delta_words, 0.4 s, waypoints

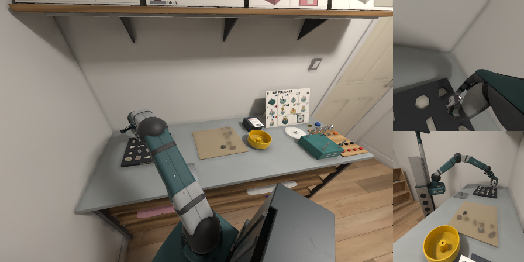R -423 614 700, 0 100 -1, -59 1 81, 17, tips 15 25 125, 15 70 125, 6 43 69. Base. Head -51 39. Camera 1443, 0 63 78, 100 0 0

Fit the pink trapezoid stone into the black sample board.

R left 35 down 18 near 3 tipaway 1 ccw 3 close 15t500503499i500497499m500500501 E500500
